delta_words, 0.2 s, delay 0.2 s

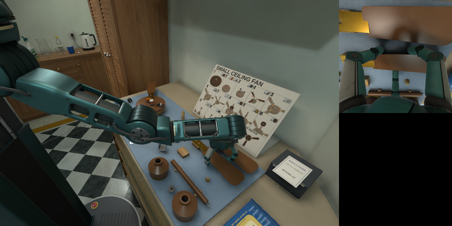R 188 536 438, 8 100 5, 11 4 -99, 72, tips 0 -41 153, 35 20 152, -44 26 153. Base. Camera 566, -1 58 81, 100 2 0

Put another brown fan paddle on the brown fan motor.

R right 0 open 4t500499500i502501501m498501500 B500500500
